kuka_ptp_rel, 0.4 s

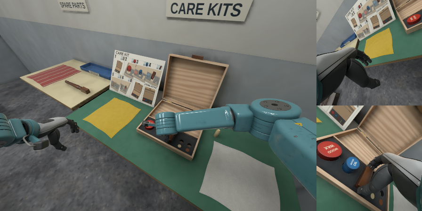R joints 86 16 -100 104 43 -100 121, 489 -66 851, 0 0 -100, 86 -51 0, 69, tips 16 4 125, 23 88 125, 6 88 125. L joints 76 92 -78 137 52 -58 57, 409 350 934, 0 0 -100, -100 0 0, 61, tips 15 -9 124, 24 -85 125, 6 -85 125. Torso joints 275. Base. Head 0 43. Camera 164 0 1335, 74 0 -68, 0 -100 0

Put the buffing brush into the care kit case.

R: PTP_REL {A1 -0.27, A2 -0.04, A3 -0.18, A4 -0.19, A5 -0.29, A6 0.21, A7 0.06}
R: GRIP(54.8)
R: SET_thumb({thumb_x -0.3, thumb_y -6.6, thumb_z 1.0})
R: SET_index({index_x 0.3, index_y 2.8, index_z 0.8})
R: SET_middle({middle_x 0.1, middle_y 3.1, middle_z 0.9})
L: GRIP(61.7)
